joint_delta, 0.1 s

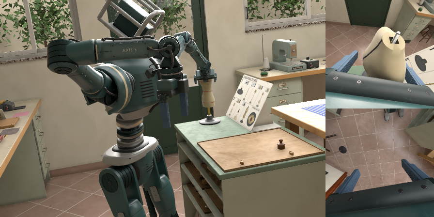R joints -21 122 31 108 120 -87 32, 392 -344 416, 0 0 -100, 0 100 0, 110. L joints 14 113 -97 63 75 -23 -66, -39 921 276, -35 75 -56, 91 42 1, 110. Torso joints 499. Base. Camera 903 -1312 714, -48 84 -24, 88 47 -11

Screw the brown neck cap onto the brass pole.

R500500500500500500500500 L492528519555444482556500 B500500500
